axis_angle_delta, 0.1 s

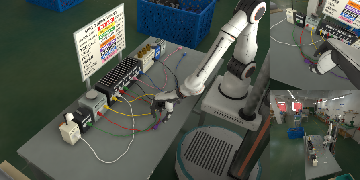R 348 390 63, 0 26 -97, 100 -6 -1, 25, tips 21 34 177, 22 99 178, 9 62 105, -14 57 93, -30 56 84. Base. Camera -27 1218 1095, 40 -62 -67, -85 -53 -1

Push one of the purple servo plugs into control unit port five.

position: 0.0 0.1 -0.1; rotation: -0.11 0.02 0.99 0.5; gripper: 2.3; thumb: 0.0 0.3 0.0; index: 0.0 -0.3 0.0; middle: 0.0 0.0 0.0; ring: 0.0 0.0 0.0; little: 0.0 0.0 0.0
